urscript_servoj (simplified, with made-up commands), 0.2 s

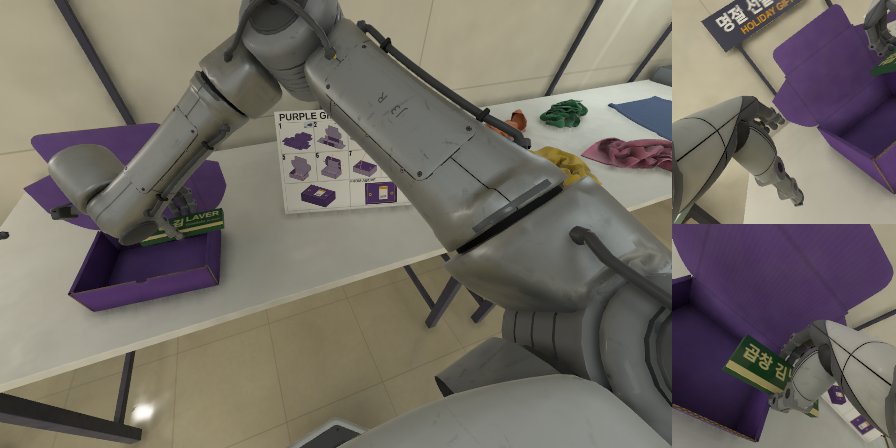R joints 112 17 -110 95 75 -73 115, 659 86 957, -2 -15 -99, 97 -24 1, 53, tips 12 12 134, 25 80 135, 6 82 135, -11 83 131. L joints 17 68 -14 109 67 -32 5, 685 418 970, 45 -22 -87, -78 37 -50, 104, tips 9 11 133, 25 -113 135, 6 -113 136, -12 -113 132. Torso joints 687. Base. Head -27 46. Camera 127 -34 1386, 61 -32 -72, -46 -89 0
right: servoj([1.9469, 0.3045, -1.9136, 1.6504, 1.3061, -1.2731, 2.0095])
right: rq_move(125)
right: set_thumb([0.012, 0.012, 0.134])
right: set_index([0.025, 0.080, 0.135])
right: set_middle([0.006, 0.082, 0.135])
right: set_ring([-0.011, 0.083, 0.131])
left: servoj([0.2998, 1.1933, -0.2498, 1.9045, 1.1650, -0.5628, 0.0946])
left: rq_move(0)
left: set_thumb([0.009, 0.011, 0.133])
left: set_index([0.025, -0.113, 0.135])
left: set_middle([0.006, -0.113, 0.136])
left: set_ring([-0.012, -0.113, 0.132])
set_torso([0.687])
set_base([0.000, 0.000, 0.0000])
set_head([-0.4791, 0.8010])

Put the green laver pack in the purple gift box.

right: servoj([1.9169, 0.1422, -1.8974, 1.4133, 1.3448, -1.2789, 1.9426])
right: rq_move(161)
right: set_thumb([0.010, 0.026, 0.132])
right: set_index([0.025, 0.073, 0.134])
right: set_middle([0.006, 0.078, 0.134])
right: set_ring([-0.011, 0.082, 0.131])
left: servoj([0.2999, 1.1938, -0.2492, 1.9050, 1.1667, -0.5624, 0.0941])
left: set_thumb([0.008, 0.011, 0.133])
left: set_index([0.025, -0.112, 0.135])
left: set_middle([0.007, -0.113, 0.135])
set_base([0.000, 0.000, -0.0001])
set_head([-0.4773, 0.8004])
